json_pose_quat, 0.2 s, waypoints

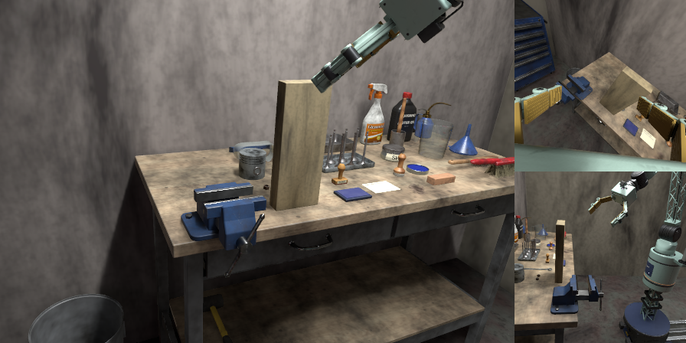R 727 320 410, 67 28 -69, 53 -83 18, 176. Camera 46 811 511, 84 -40 -37, -41 -91 5
{"arm": {"position": [0.727, 0.320, 0.410], "rotation": [0.030, -0.871, -0.292, -0.393], "gripper": 0.176}}

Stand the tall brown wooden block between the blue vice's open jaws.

{"arm": {"position": [0.760, 0.306, 0.382], "rotation": [0.015, -0.902, -0.218, -0.372]}}
